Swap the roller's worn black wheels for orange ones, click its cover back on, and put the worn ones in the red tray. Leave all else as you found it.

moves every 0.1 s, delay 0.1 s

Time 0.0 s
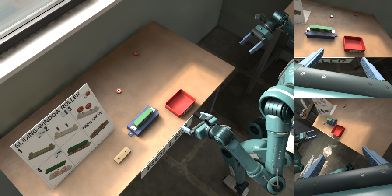C556 R625770507431561462487541590110e717786543 L550792413454559566580497559110e630799343

hold
B501501501
B504504503
B508509505
B512514508
B516518510
B520522512
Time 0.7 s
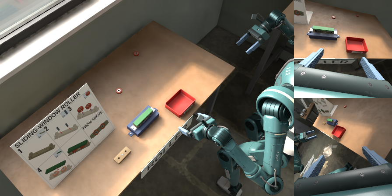C556 R618770506431561461485541590110e706786543 L545792410452559565579497561110e624799341

B522526515
B525529517
B527531518
B529533519
B531536520
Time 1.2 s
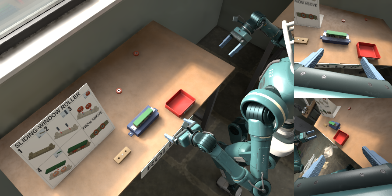C556 R595770502434561457480541589110e684786544 L528792402449559563576497565110e612799338

B532537521
B532537522
B532537522
B532537521
B532536521
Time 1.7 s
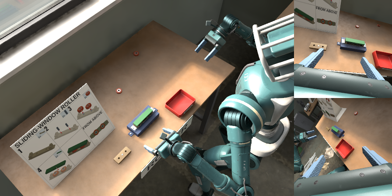C556 R563770494437561452473541587110e648786543 L503792388444559558570497571110e593799331

B530534520
B528532518
B525530517
B523527515
B520523513
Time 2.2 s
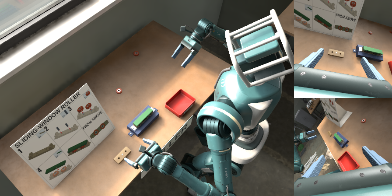C556 R533770483441561447467541585110e615786539 L482792374440559554565497576110e576799324

B517519511
B513515509
B509510506
B506506504
hold
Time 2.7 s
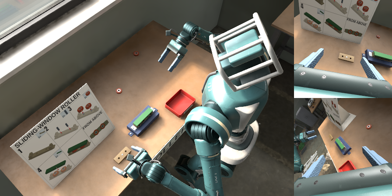C556 R518770477443562445463541584110e597786535 L471792366438559552562497579110e567799320

hold
hold
hold
hold
R499509493504495501460 L502502510498507500460
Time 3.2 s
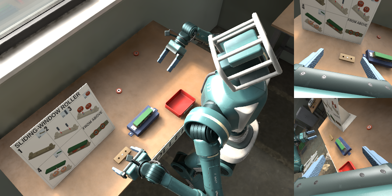C556 R518770477443561445463541584110e596786535 L471792366437559551562497579110e566799319

R499519486509490503460 L505505520497514500460
R498523483511488504460 L506506524497517500460
R499524483512488504500 L506506524496518500460
R499525482512487504500 L507506524496518500465
R498525482512487504460 L507506524496518500500
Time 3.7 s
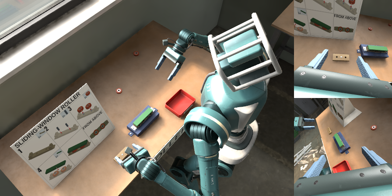C556 R517779470449567446447525581102e594788533 L473794375451562562579501562080e560797316

R498525482512487504463 L506506524496518500500
R498524482511487504500 L506506524496517500500
R499522485510489504500 L507506524496517500500
R499518488509491503500 L507506523497518500500
R500510493505494501500 L507506522497518500500
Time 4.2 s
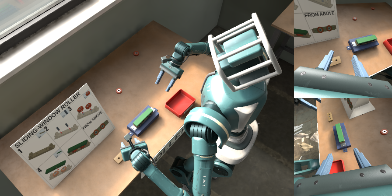C556 R516793460456574450428504569057e589791530 L477798389474567570595504532054e547792313

L507506522496518500500
L507506523496518500500
L507506523496517500500
L507506522496517500500
L506506521497518500500
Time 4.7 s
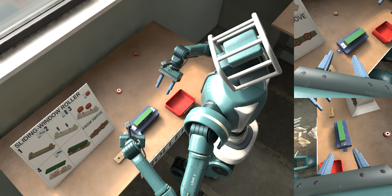C556 R516795459458576451424500565056e587791529 L480801402498572569600505497054e530784311

L506505522497518500500
L507506521496517500500
L506506519496516501500
L505505519497516500500
L505505520497517500500
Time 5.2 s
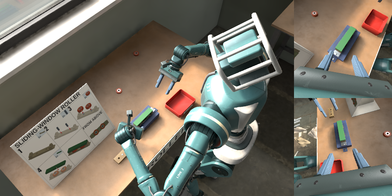C556 R516795459458576451424500565056e587791529 L484805413520577561593504464054e510773316

L506506521497517500500
L506505520497516500500
L505504517497515500500
L503503511498510500500
L501501504
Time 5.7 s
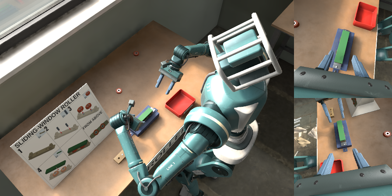C556 R516795459458576451424500565056e587791529 L487807424538580547578500437054e499784334

hold
hold
L505503508500500501497
L510506516
L512510518
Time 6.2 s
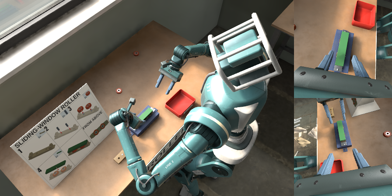C556 R516795458458576451424500565056e587791529 L488808426539580545576500435052e498785337

L511513516
L507515510
L503514504
L501508501
L500503500
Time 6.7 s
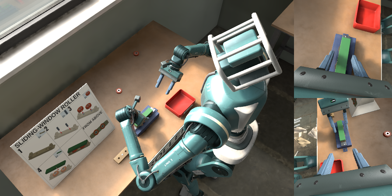C556 R516795459458576451424500565056e587791529 L492815433539580545576500434051e499790341

hold
L500500500500500500460
L500500500500500500460
L500500500500500500460
L500500500500500500460
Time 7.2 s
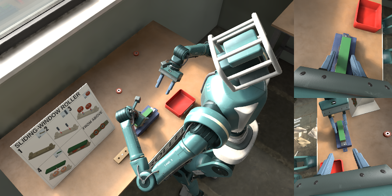C556 R516795459458576451424500565056e587791529 L493816433539580545576501435041e499790341

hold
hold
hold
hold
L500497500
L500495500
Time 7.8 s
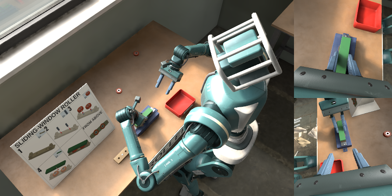C556 R516795459458576451424500565056e587791529 L493816433539580545576500435027e499790341

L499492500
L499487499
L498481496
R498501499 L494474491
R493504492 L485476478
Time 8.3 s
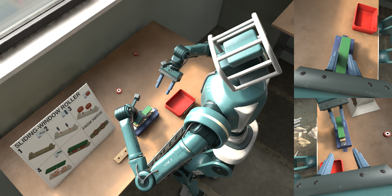C556 R516795458458576451424500565056e587791529 L491807431538581545576501434028e497786340

R485507484 L478484466
R477511476 L474489460500500499500
R472515471 L473491460
R470516469 L474493461499500500500
R472514471 L477494464
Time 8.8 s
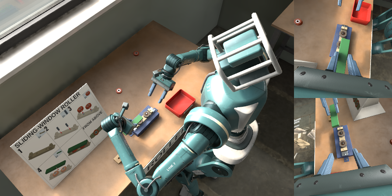C556 R505801447458576451424501565056e578793521 L479800413539580545576501435026e499777330

R479511477 L483495472e505490489
R485507485 L488496481
R493503493 L494498491
R498501498
L500500500
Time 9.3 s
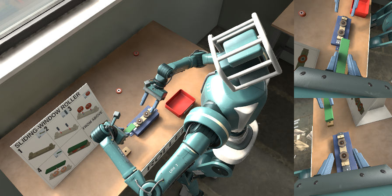C556 R496805438458576451424500565056e569794512 L472798401539581545576500435026e501772324

hold
R500501500
R499509497e503507495
R498517495
R498521495
R498521496
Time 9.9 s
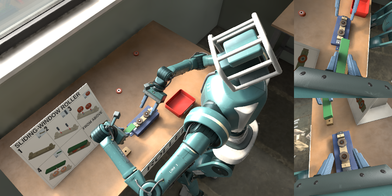C556 R496810436458576451424500565056e570796510 L472798401539581545576500435026e501772324

R499519498
R499516499
R500509500
hold
hold
